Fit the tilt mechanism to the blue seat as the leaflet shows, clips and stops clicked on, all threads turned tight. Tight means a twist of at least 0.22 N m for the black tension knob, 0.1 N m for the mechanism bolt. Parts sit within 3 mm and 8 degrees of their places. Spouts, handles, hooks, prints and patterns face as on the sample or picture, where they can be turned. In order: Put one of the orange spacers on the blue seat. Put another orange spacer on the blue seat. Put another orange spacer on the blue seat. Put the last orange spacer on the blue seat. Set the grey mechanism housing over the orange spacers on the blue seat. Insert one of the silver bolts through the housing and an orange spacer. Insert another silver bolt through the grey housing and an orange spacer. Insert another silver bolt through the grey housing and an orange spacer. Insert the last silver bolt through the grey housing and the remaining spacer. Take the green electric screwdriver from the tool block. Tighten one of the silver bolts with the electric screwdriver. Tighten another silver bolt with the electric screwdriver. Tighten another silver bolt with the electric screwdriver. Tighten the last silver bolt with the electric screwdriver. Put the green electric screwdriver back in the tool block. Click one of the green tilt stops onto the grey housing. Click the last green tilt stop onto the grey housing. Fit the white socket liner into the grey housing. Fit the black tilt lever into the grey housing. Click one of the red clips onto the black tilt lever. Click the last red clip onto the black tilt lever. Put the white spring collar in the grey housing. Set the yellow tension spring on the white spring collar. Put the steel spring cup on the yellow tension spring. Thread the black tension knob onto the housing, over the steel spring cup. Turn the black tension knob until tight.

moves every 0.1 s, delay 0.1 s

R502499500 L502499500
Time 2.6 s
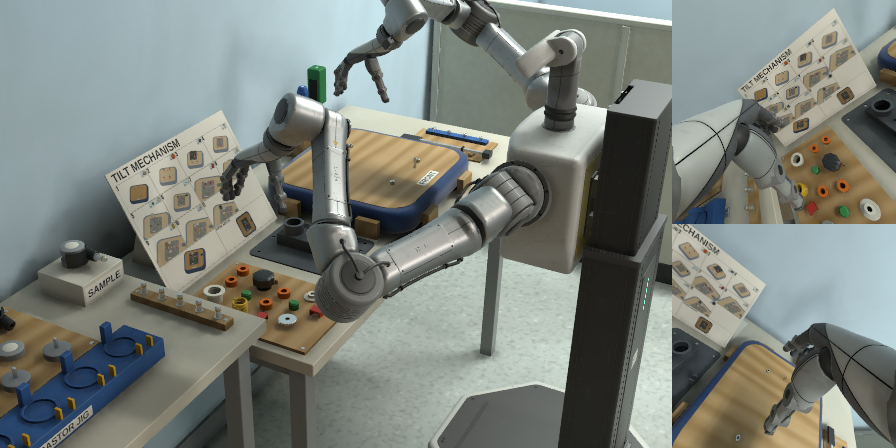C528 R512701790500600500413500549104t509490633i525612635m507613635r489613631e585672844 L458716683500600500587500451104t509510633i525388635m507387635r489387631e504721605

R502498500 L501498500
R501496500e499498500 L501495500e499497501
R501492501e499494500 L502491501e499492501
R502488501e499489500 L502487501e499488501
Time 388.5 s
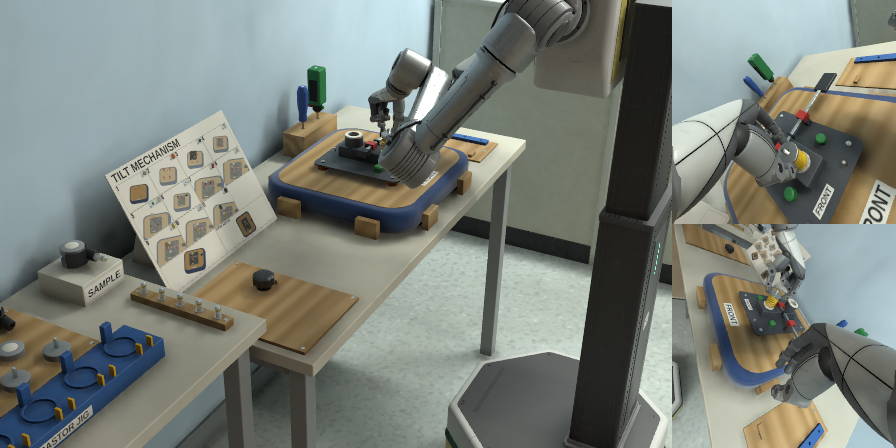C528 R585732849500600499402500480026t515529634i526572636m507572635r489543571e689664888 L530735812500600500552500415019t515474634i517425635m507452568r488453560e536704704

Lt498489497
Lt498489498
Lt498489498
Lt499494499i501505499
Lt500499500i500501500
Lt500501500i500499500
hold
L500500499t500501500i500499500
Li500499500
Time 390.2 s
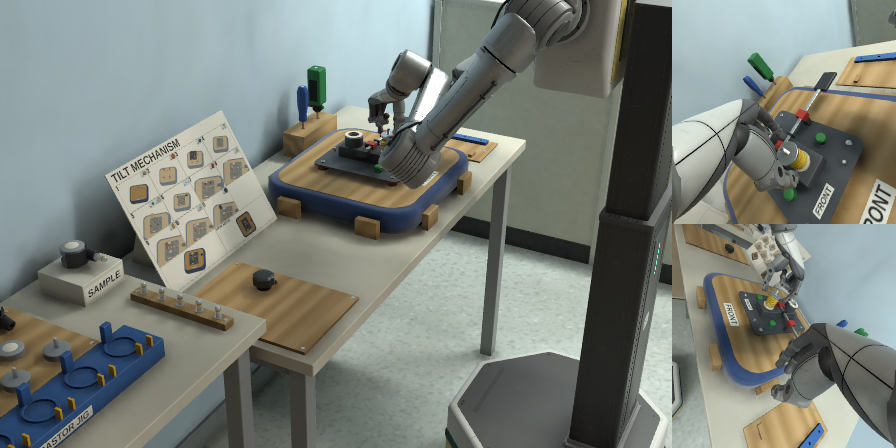C528 R585732849500600499402500480026t515529634i526572636m507572635r489543571e689664888 L530736812500600500552500415035t513485634i516414635m507453578r489455569e536704704

L500486499
L500483498e492493504
L499483496e491492501
L495487491
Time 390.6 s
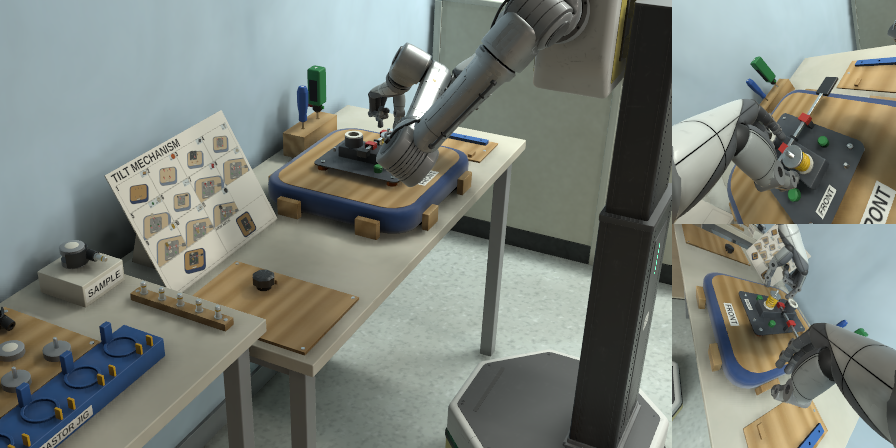C528 R585732849500600499402500480026t515529634i526572636m507572635r489543571e689664888 L530731812500600500552500415036t513485634i516414635m507453580r489457571e534703705

L490494482
L483500470500498500500
L477505460500497500500
L473508455500496500500
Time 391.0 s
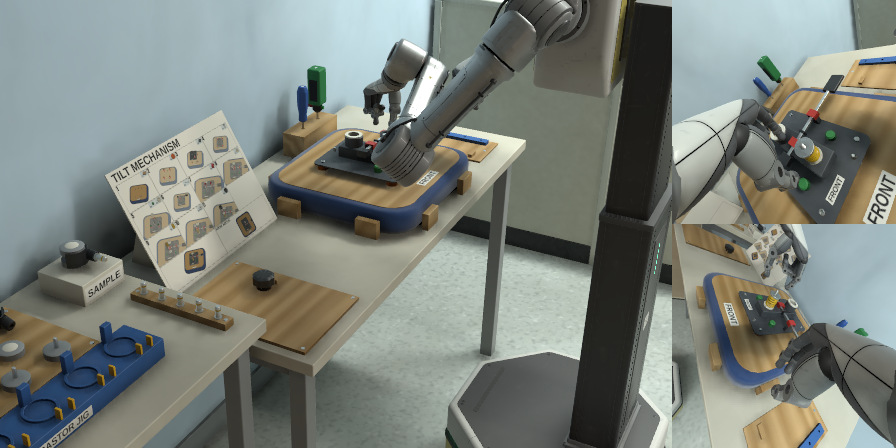C528 R585732850500600499402500480026t515529634i526572636m507572635r489543571e689664888 L525728805500600500553500415036t513485634i516414635m507453580r489457571e532701698

L472510453500494500500
L471511453500493500500e503491454
L472511453500493500500
L472511452500493500500
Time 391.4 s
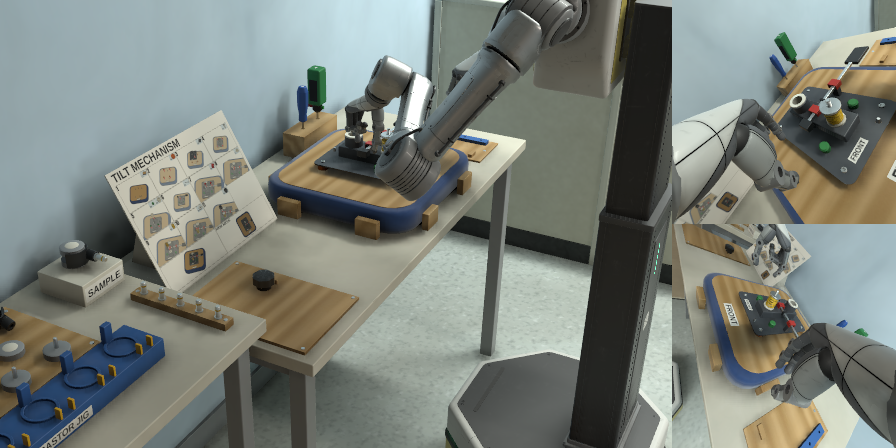C528 R585732849500600499402500480026t515529634i526572636m507572635r489543571e689663888 L513732786500600500560500420036t513485634i516414635m507453580r489457571e533698678

L471511452500493500500
L471511452500493500500
L472511453500493500500
L472511453499493500500e508484467
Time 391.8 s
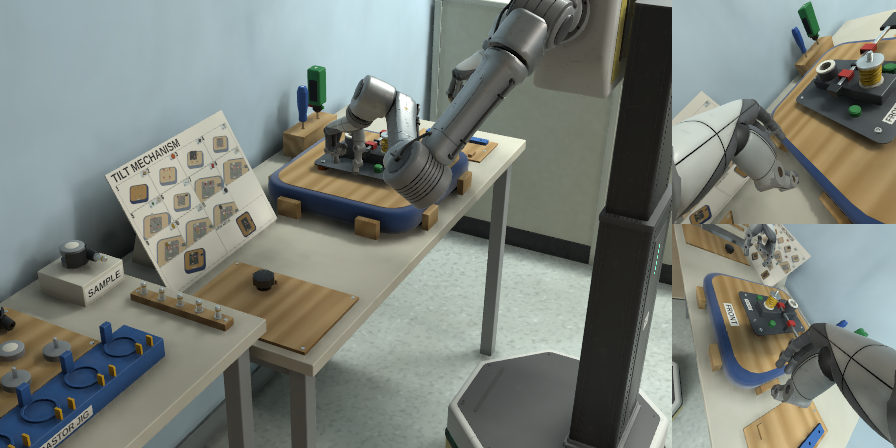C528 R585732849500600499402500480026t515529634i526572636m507572635r489543571e689663888 L501737766500600500567500426036t513485634i516414635m507453580r489457571e537693660

L472512453499493501500e507483470
L472511453500493501500
L472511453500493500500
L472511453500493500500
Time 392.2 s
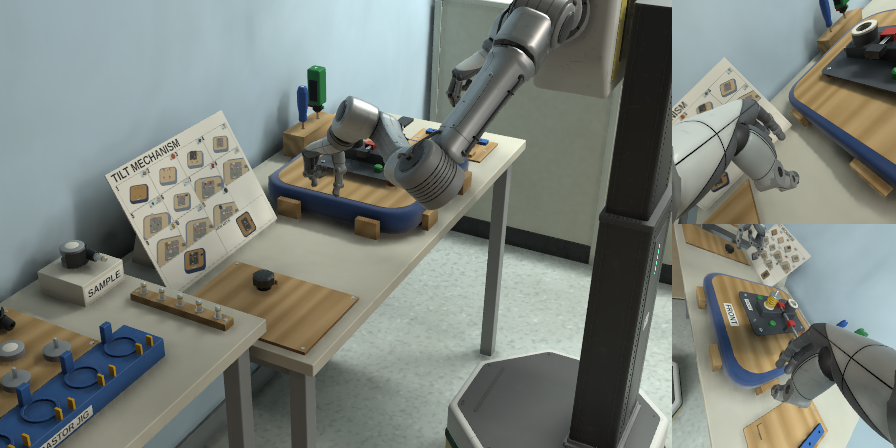C528 R585732849500600499402500480026t515529634i526572636m507572635r489543571e689664888 L489742746500600500575500433036t513485634i516414635m507453580r489457571e541686647

L472511454500493501500
L472511453500493501500
L472510453500493500500
L472510454500493500500
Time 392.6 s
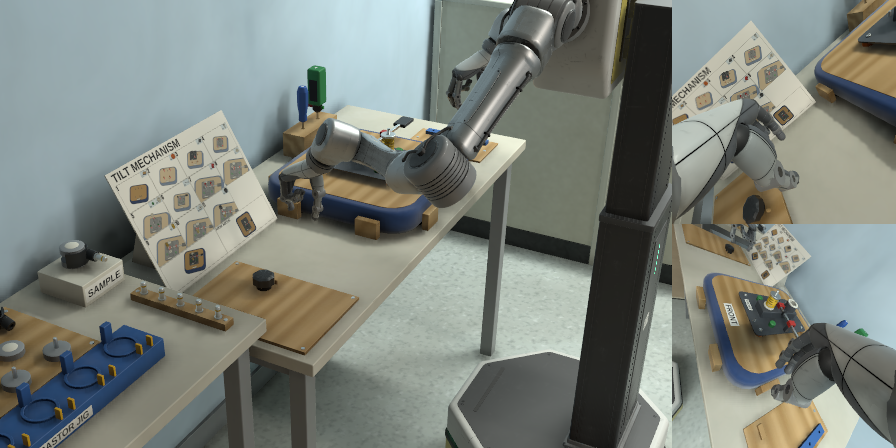C528 R585732849500600500402500480026t515529634i526572636m507572635r489543571e689664888 L477747726500600500581500441036t513485634i516414635m507453580r489457571e545680638

L472511454499493501500
L472512454499494501500
L474511457500495501500
L479512464e495491498
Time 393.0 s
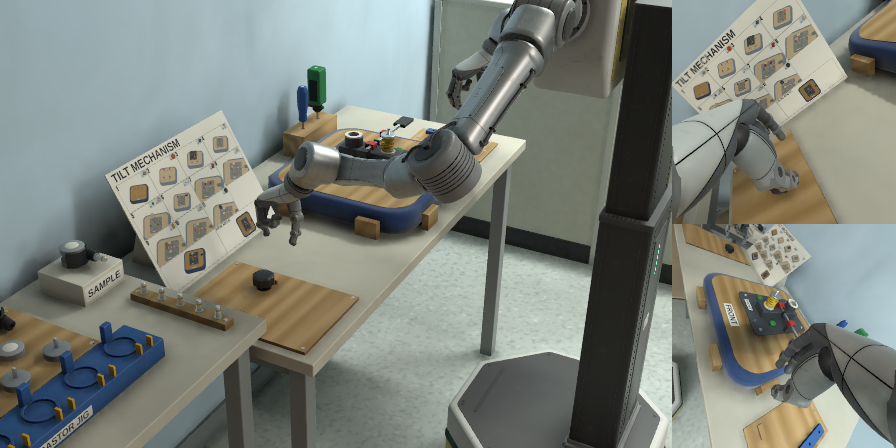C528 R584732849500600500402500480026t515529634i526572636m507572635r489543571e689664888 L464752706500600500586500449036t513485634i516414635m507453580r489457571e546675633

L485512473
L491511485499499500500
L497511494
L501511498
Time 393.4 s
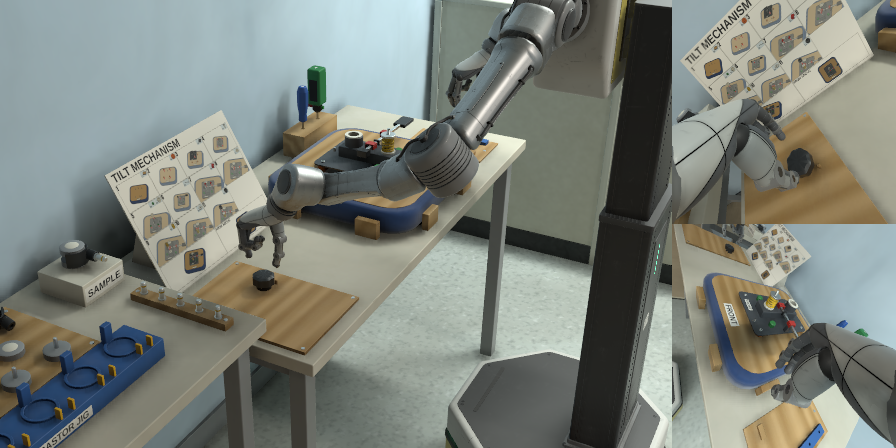C528 R584732849500600500402500480026t515529634i526572636m507572635r489543571e689664888 L457758694501600500588499452036t513485634i516414635m507453580r489457571e544673634

L502508500500500501500
L501504500
hold
hold
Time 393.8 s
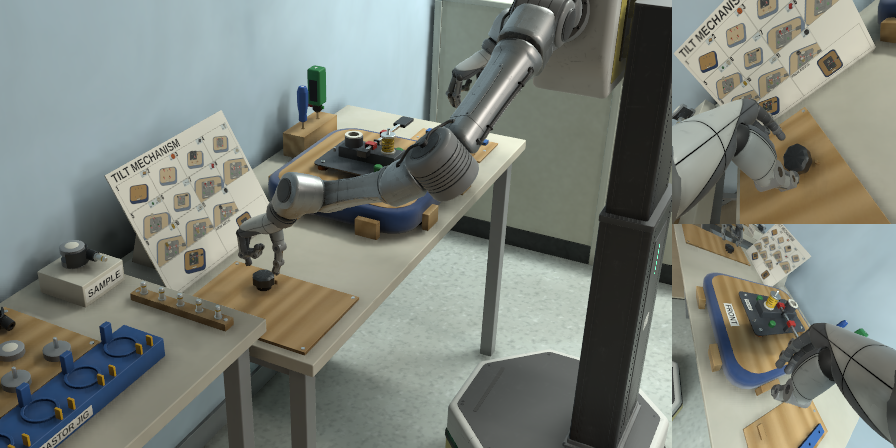C528 R584732849500600500402500480026t515529634i526572636m507572635r489543571e689663888 L457761693500600500588500452036t513485634i516414635m507453580r489457571e545675634

hold
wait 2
L502499501
hold
L501499501
